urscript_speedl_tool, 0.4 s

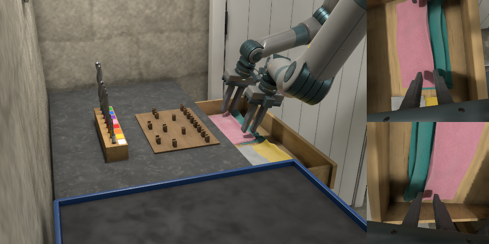R 172 644 1554, -30 94 15, -91 -23 -34, 26. L 230 643 1363, -29 94 15, 91 23 34, 26. Camera 1378, 0 41 91, 100 1 0

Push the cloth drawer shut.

speedl(in_tool([-0.002, 0.006, -0.027, 0.00, 0.00, 0.00]), a=5) # right
rq_move(203) # right
speedl(in_tool([0.002, -0.008, -0.028, 0.00, 0.00, 0.00]), a=5) # left
rq_move(203) # left
